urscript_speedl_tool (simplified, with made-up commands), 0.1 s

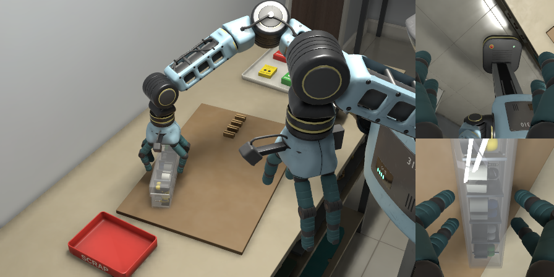R -110 958 1130, 1 100 -1, -99 1 10, 64, tips 19 -40 131, 19 40 131, -19 40 131, -19 -40 131. L 126 566 579, 0 100 0, -32 0 95, 112, tips 19 66 131, 19 -66 131, -19 -66 131, -19 66 131. Base. Camera 1040, 0 61 79, 100 0 0

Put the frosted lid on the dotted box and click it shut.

right: speedl(in_tool([0.001, -0.001, -0.061, 0.00, 0.00, 0.00]), a=5)
right: rq_move(108)
right: set_thumb([0.000, 0.000, 0.000])
right: set_index([0.000, 0.000, 0.000])
right: set_middle([0.000, 0.000, 0.000])
right: set_ring([0.000, 0.000, 0.000])
left: speedl(in_tool([0.000, 0.000, 0.000, 0.00, 0.00, 0.00]), a=5)
left: rq_move(0)
left: set_thumb([0.000, 0.000, 0.000])
left: set_index([0.000, 0.000, 0.000])
left: set_middle([0.000, 0.000, 0.000])
left: set_ring([0.000, 0.000, 0.000])
set_base([0.000, 0.000, 0.00])
